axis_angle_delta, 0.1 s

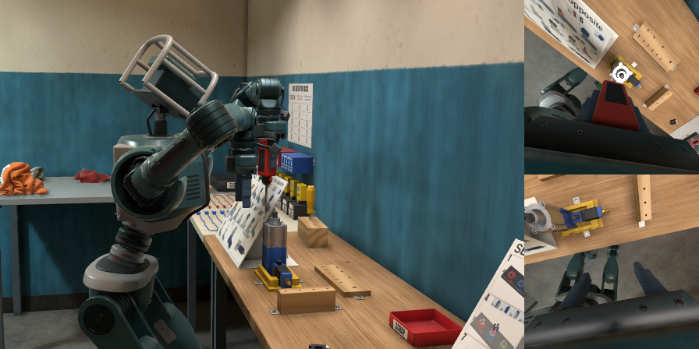R 272 -119 259, 0 1 -100, 32 -95 -1, 76. L 320 75 333, -1 0 -100, 70 -72 -1, 42. Base. Camera 433 -1677 548, -7 99 -14, 100 7 2

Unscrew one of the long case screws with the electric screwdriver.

right position: 0.0 0.0 0.0
left position: -0.1 -0.1 -0.7; gripper: 3.2
base: 0.0 0.0 0.0
